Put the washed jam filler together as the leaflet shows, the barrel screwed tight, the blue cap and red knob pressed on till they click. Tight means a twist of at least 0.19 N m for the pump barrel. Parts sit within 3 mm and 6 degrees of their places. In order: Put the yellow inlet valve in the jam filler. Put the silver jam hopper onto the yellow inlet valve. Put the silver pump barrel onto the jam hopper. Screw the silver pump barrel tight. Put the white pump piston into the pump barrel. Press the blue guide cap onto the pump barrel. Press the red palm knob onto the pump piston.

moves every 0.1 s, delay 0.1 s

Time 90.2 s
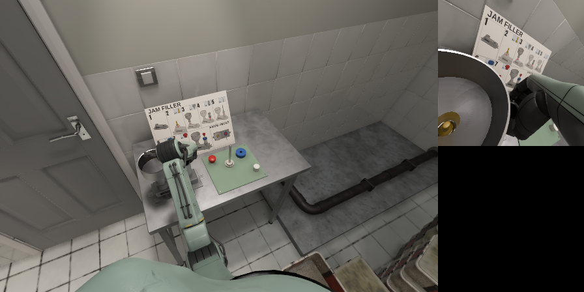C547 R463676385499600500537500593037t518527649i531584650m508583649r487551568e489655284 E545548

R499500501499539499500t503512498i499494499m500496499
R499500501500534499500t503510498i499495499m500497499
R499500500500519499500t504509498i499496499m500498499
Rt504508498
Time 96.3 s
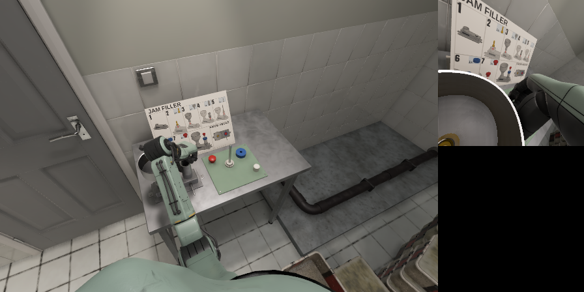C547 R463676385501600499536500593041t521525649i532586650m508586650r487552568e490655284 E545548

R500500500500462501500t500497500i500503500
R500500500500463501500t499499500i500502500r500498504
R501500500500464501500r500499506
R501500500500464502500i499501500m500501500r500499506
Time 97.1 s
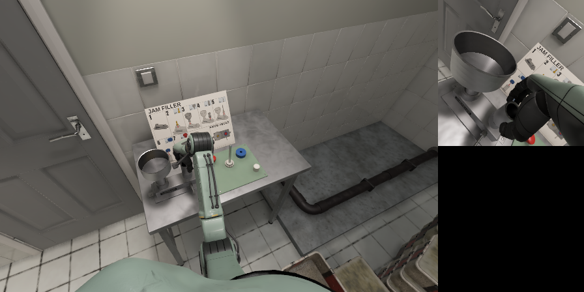C547 R463677385501600500430501571049t520522649i531590650m508590650r487549578e501653291 E545548

R500499501499461501500
R500499500499460501500
R500499500499467501500
R500499500499484501500
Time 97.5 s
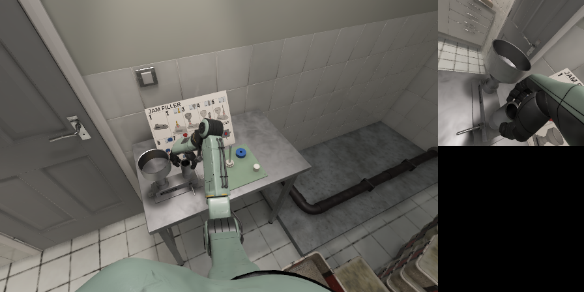C547 R463676385501600500402501519049t520522649i531590650m508590650r487548580e502644304 E545548

hold
hold
R501500499500500500500
R500500500
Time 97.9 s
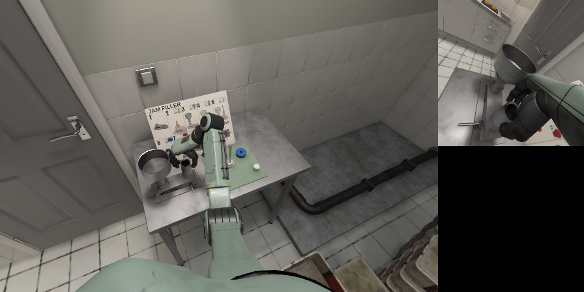C547 R463676385500600499401500511049t520522649i531590650m508590650r487548580e502644305 E545548

Rt500503500i500496500m501497500
R500500501t500505500i500495500m501495500
R500501500501501500500i500494500
Rt500504500i500495500m500495500
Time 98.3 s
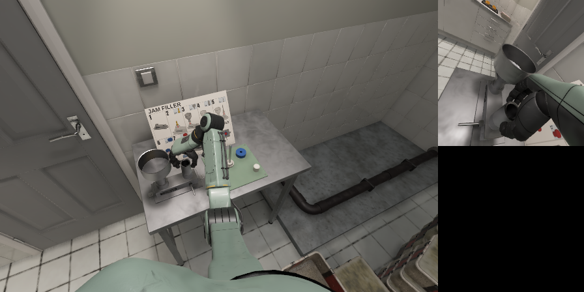C547 R463676385500600499401500511042t520525649i531586650m508587650r487548580e502644305 E545548

R500500500500508500500t500504499i500498499m500499499
R500500500500522500500t501515497i499493498m499494498r500501497
R500500500500533500500t502525494i499489497m499489496r500500496
R500500499500537500500t503525494i499488498
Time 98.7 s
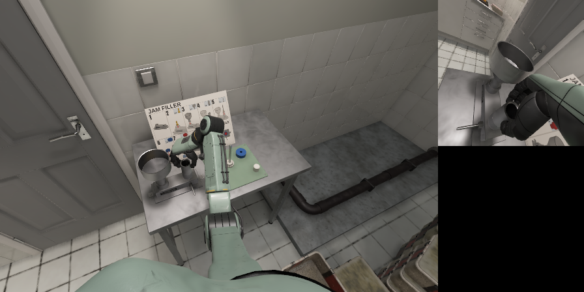C547 R463677385500600500406500534038t519527648i531584650m508584649r487549578e502649297 E545548

R500500500501539500500i499487497m500490497r500500497
R499500500501538500500t504522494i498488497r500500497
R499500500500537500500t504520496i498489498m500491498r500500497
R499500500500537500500t504518496i498491498m500492498r500500497
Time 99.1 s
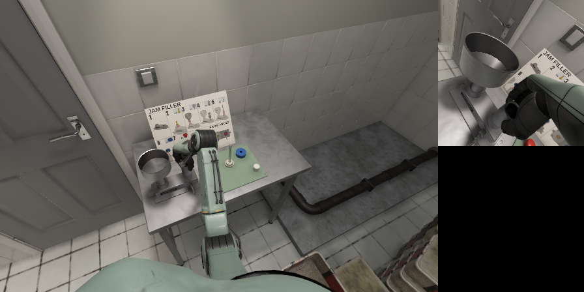C547 R463677385500600499440500580036t518528648i531584650m508584649r487548574e500655286 E545548

R499500500501537499500t504517496m500493498r500501497
R499500500501536499500t503515497i499492499m500494499r500501497
R499500500500536499500t503513498i499493499m500495499r500501497
R500500500500537499500t503512498i499494499m500496499
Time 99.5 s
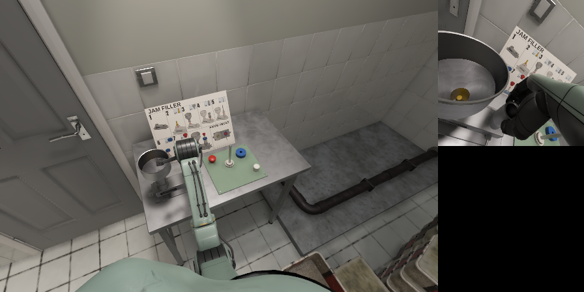C547 R463677385499600500492500600037t519528649i531584650m508584650r487549570e494657282 E545548

R500500500500538499500t503511498r500501498
R499500500500538500500t503509498i499495499m500497499r500502499
R499501501500539500500t502508499
R500500501499539499500
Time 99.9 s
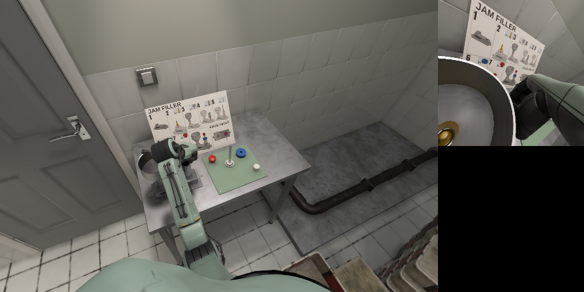C547 R463677385499600500549500587038t519527649i531584650m508584650r487551568e486653286 E545548

R499500500499528499500t503510498
R499500500500512499500t503511498
hold
Rm500496499
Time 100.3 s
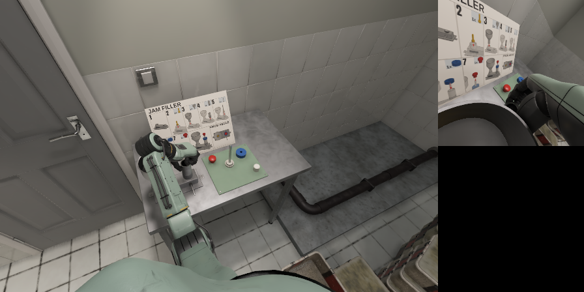C547 R463677385499600501574500567038t519527649i531584650m508584650r487552568e482650290 E545548

hold
R500500501499499500500t501504499i500498499m500498499
R500500501499497500500t499500500i500501500m500501500
R500500500500487500500t500499500
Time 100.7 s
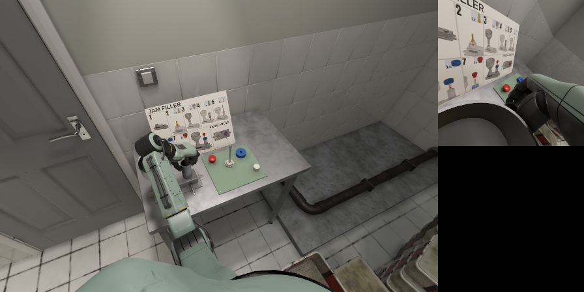C547 R463677385500600500573500568038t520526649i531584650m508584649r487552568e482650290 E545548

R500500500500474500500i500501500m500501500
R500500500500466500500t500499500i500501500m500501500
R501500500501463500500t500498500i500502500m500502500
R501500499501462501500t500495500i500505500m500505500r500499502
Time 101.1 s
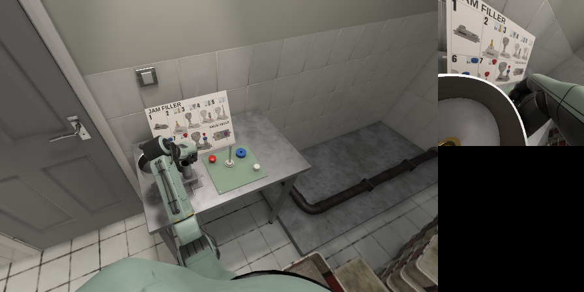C547 R463677385500600499540500592042t520525649i531586650m508586650r487552568e489655284 E545548

R500500499500463501500r500498506
R500500500500464501500t500499500r500499506
R501500500500464501500r500499507
R501501500500464501500r500499506
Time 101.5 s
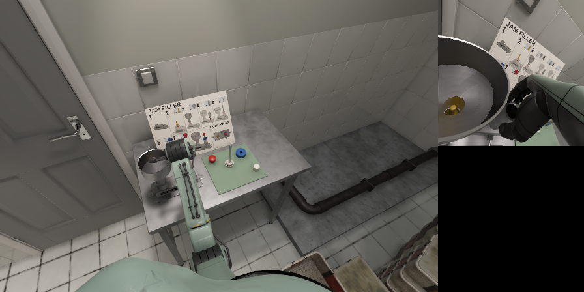C547 R463677385500600500484500599050t520521649i531590650m508590650r487550574e496657283 E545548

R500500500500464501500
R500500500500463501500
R501500500500462501500r500500501
R501500500499462501500
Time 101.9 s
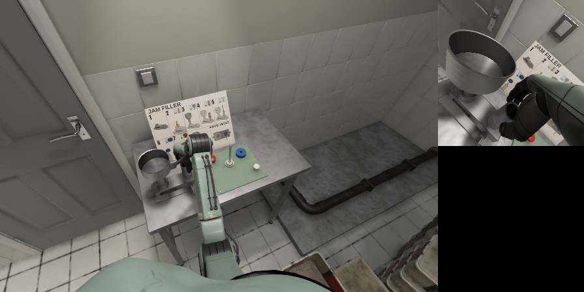C547 R463677385501600501433500575049t520522649i531590650m508590650r487549579e501654290 E545548

R500499500499461501500
R500500500499460501500
R500500500499463500500
R501499500500477500500
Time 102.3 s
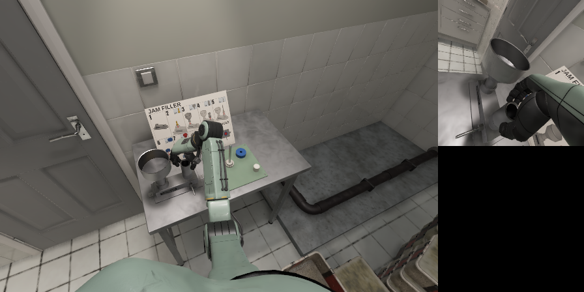C547 R463677385500600500403500524049t520522649i531590650m508590650r487549579e502645303 E545548

hold
R500499499499499501500
hold
hold
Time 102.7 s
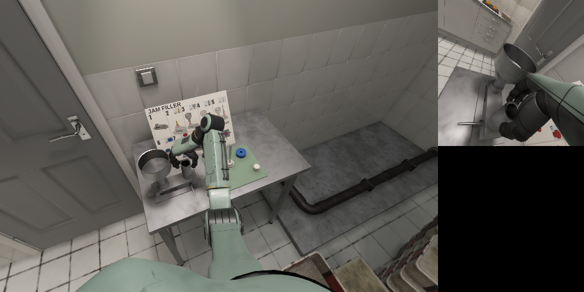C547 R463677385499600500401499510049t520522649i531590650m508591650r487549579e503644305 E545548

R500501501500501499500t500502500i500498500m500499500
Rt500505500i500494500m500495500
R500500500500501500500
R500500499500504500500t499505500i500495500m500495500
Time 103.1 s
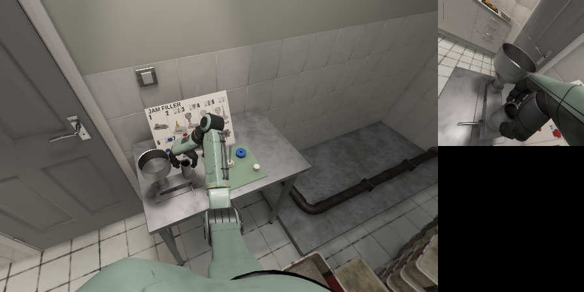C547 R463677385500600500401500511043t520525649i531587650m508588650r487549579e502644305 E545548

R500500500500517500500t500502500i500498500m500499500
R500500500500530500500t501512498i499494499m500496499r500500498
R500500499500536500500t503522494i498489497m500492497r500500496
R500500499500538499500t503523494m499491497
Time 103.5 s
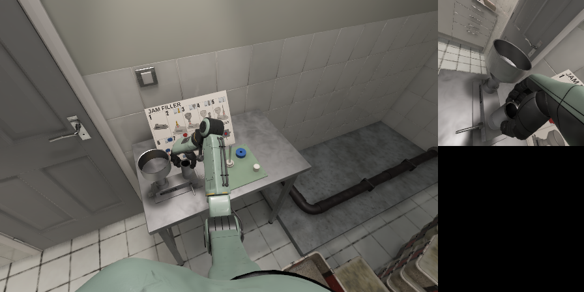C547 R463677385500600499409500542038t519527649i531584650m508584649r487549578e502650295 E545548

R499500500500538499500t503520495i499488497r500500497
R499500500501538500500t503518496m500492498r500500497
R499500500501537500500t503517496i499489498r500500497
R499500500501536499500i498490498m500494498r500500497
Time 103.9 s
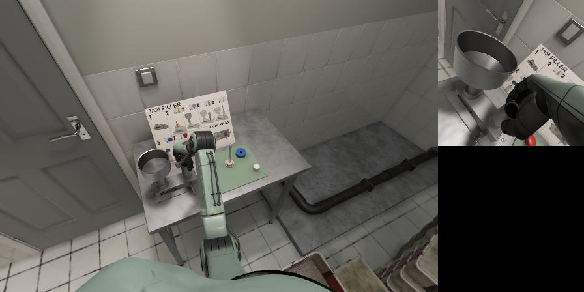C547 R463677385500600499448500585036t518528648i531584650m508583649r487549574e499656285 E545548

R499500500500536499500t504516497i498491499m500494499r500501497
R499500500500537499500t504515497i498492498m500495499r500501497
R499500500500537499500t503514497i499492498r500501497
R499500500500537499500t503512498i499493498m500496499
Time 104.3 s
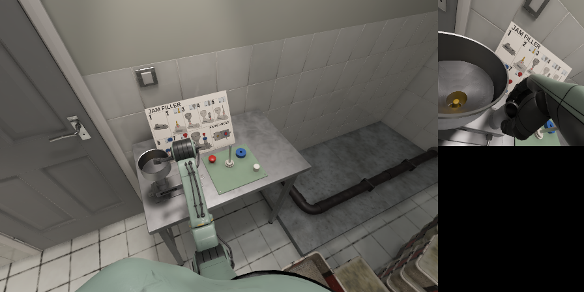C547 R463677385499600499502501600037t519527649i531584650m508583649r487550570e493657282 E545548

R499500500500537499500r500501498
R499500501500538499500t503511498m500497499r499502499
R499500501500540499500
R499500500500534499500t503512498
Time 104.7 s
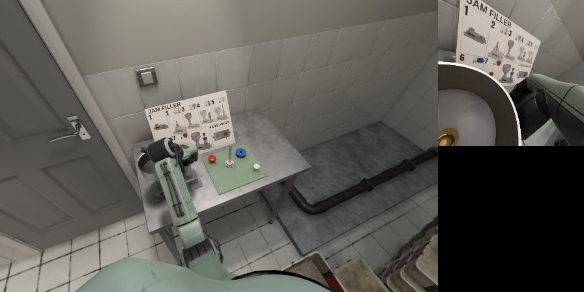C547 R463677385499600500557500582037t519527649i531584650m508583649r486552568e484652288 E545548

R499499501499518499500t503513498
R499499501499505499500
hold
hold
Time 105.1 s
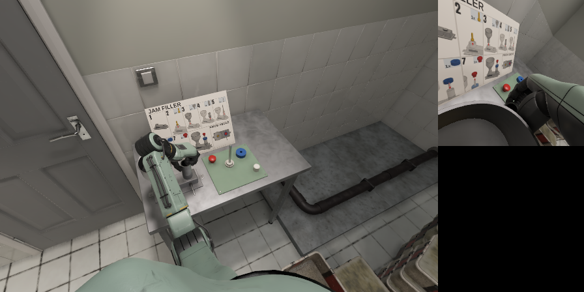C547 R463677385500600500575500567037t519527649i531584650m508584649r486552568e482649291 E545548

R499500501500499500500t502508498i499496499m500497499
R499500501500495500500t500501500i500499500m500499500
R500500501500483500500t500499500i500501500m500501500
R500500501500470500500
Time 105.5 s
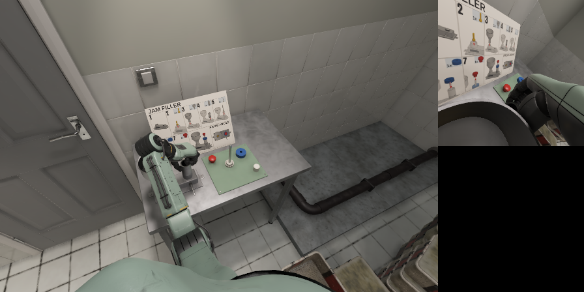C547 R463677385500600500570500572039t519526649i531584650m508584650r486552568e483651289 E545548

R500500499500464500500t500499500i500501500m500501500
R500500499500463500500i500502500m500501500
R501500500500463501500t499496500i500504500m500504500
R501500500500463501500i500504500m500505500
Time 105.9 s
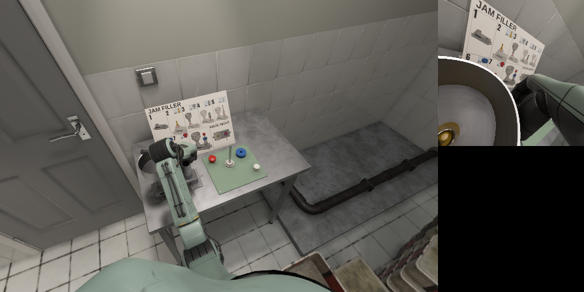C547 R463677385501600500523500597042t519524649i531586650m508586650r486552568e492656283 E545548

R501501500500463501500t500497500m500503500
R501500500500463501500i500502500m500501500r500498505
R501500499500464501500t501500500i500501500r500499506
R500500500499464501500t501501500r500499506
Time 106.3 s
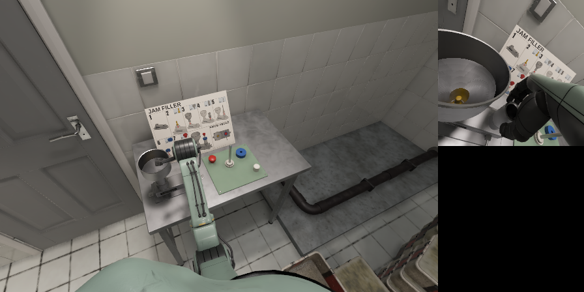C547 R463677385501600500467500594049t519521649i531590650m508590650r486551570e498656284 E545548

R500500500499463501500r501499506
R500500500500462501500r501498505
R501500500499462501500r500498504
R501500500499461500500
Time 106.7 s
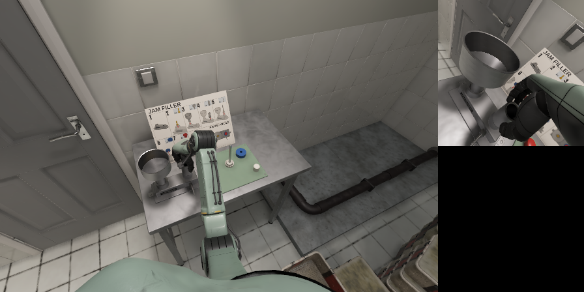C547 R463677385501600500421500561049t520522649i531590650m508590650r487549578e502652293 E545548

R501500500499460500500r500500501
R500500500499466501500
R500499500499481501500
hold
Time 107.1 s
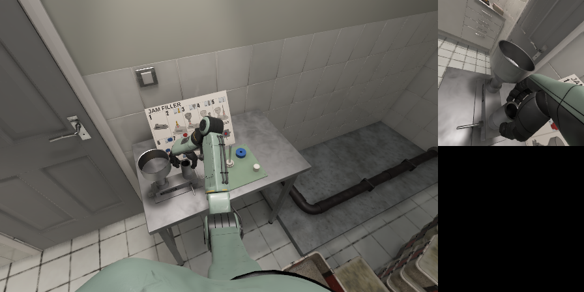C547 R463677385500600500401500513049t520522649i531590650m508590650r487549579e502644305 E545548

hold
hold
Rt500503500i500497500m500497500
R501499500500501501500t500505500i500495500m500495500
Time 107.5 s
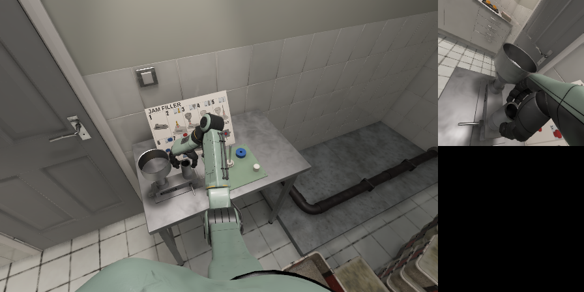C547 R463677385500600500401500511048t520522649i531590650m508590650r487549579e502644305 E545548

Rt500505500i500495500
R500499499500501500500t500505500i500495500m500495500
Rt500501500i500499500m500499500
R500500500500503500500t501512498i499495499m500495499r500500499
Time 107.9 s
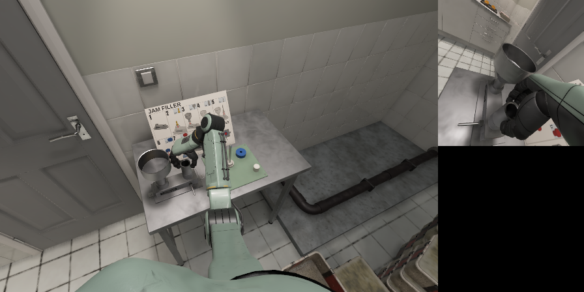C547 R463677385500600500401500512040t519526649i531585650m508585650r487549579e502644305 E545548

R500500500500515500500t502524494i499490497m500490496r500500496
R500500500500527500500t503532490i498485496m499486494
R500500499500534500500r500500496
R499499500500538500500t504532490i498484496m500485495r500500497
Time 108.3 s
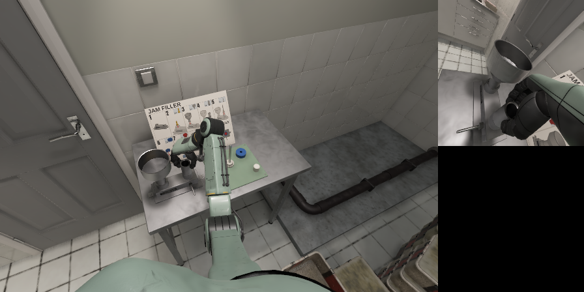C547 R463677385500600499408500540036t519528648i531584650m507584649r487549576e502650296 E545548

R499499500500539499500r500500497
R499499500501538499500r500501497
R499499500501537499500
R500499500500537500500m499485495r500501497
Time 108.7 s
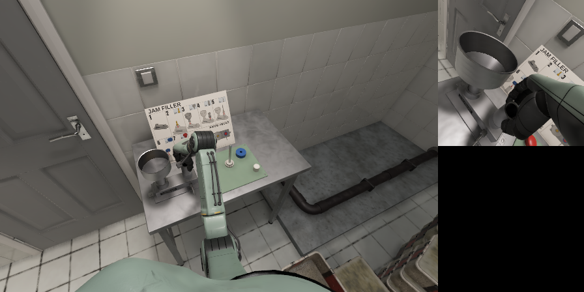C547 R463677385500600499446500584036t518528648i531584650m508584649r487549572e499656285 E545548

R500500500500537500500
R500499501501533499500t508531490r500501497
R501499500500527498500
R501499500500524499500
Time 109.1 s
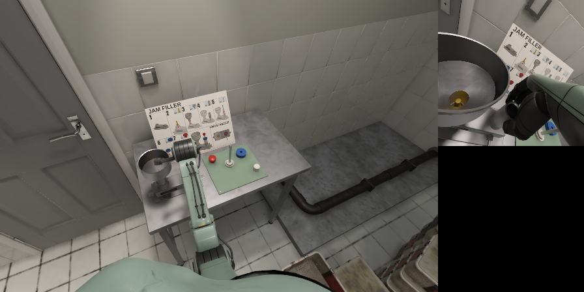C547 R463677385499600500490500600035t514529648i532582649m508584649r487550569e496657282 E545548

R501499501500523499500t512531491r500501499
R501499500500523499500
R501499500500523500500t516531491
R501499500499524500500
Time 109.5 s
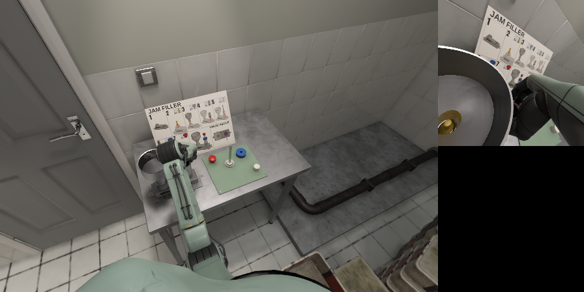C547 R463677385499600500529500596034t511529648i533582649m508584649r487552567e490655283 E545548

R500499500499524499500t519532490
R498499500499524499500
R497499501500524500500t520532490i496484495m500490496
R495499502500517500500
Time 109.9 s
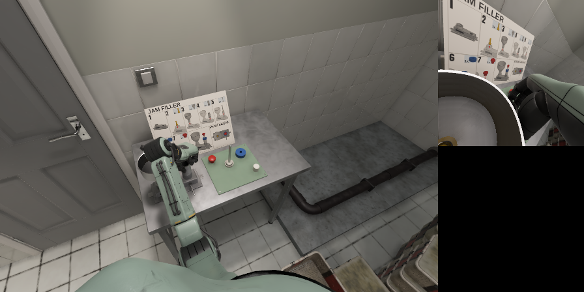C547 R464677385500600500561500579030t511531647i532583650m508578648r487552567e484652288 E545548

Rt522531490i496483495m500493498
R494499503500502500500
Rt525530490i496482495
Rt521530491i497483495
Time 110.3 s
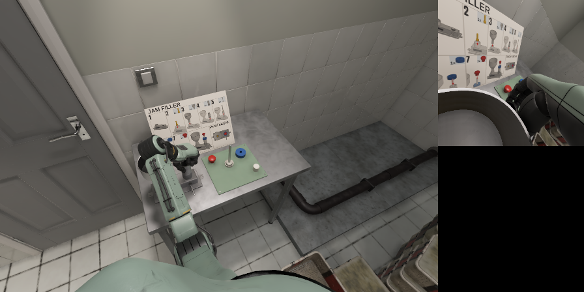C547 R464677384500600500568500573029t509532647i531583650m508578648r487552567e483651288 E545548

R495499504t512514498i498491498m500497499
Rt500499500i500499500m500501500
Ri500501500
R495499502499499501500t502499500m500501500
